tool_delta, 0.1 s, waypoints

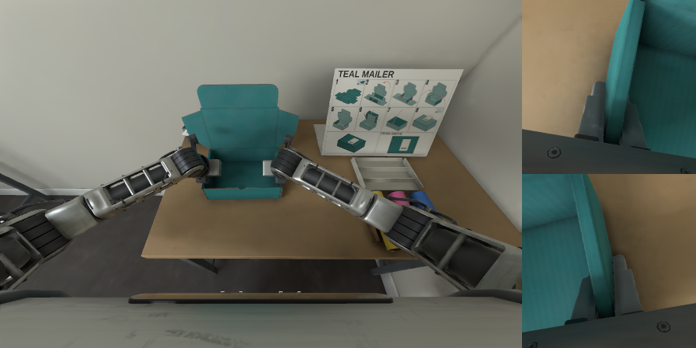R 60 512 371, -1 86 51, 100 0 1, 10. L -180 512 370, -1 87 50, 100 0 2, 9. Base. Head 0 55. Camera 535, 0 82 57, 100 0 0

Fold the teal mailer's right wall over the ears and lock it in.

R492502514500502500499 L503499499498503500491 B500500500 E501499
